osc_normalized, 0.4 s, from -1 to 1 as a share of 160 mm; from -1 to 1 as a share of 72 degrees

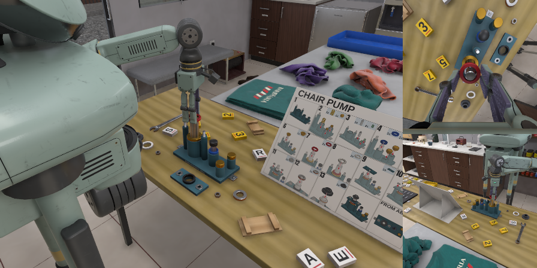R 581 133 168, 0 0 -100, -92 -40 0, 44. Base. Camera 52 -452 598, 58 61 -54, 71 -70 -2

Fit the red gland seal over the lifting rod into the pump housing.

[0.002, -0.004, -0.054, 0.000, 0.001, -0.204, 0.28, 0.000, 0.000, 0.000]
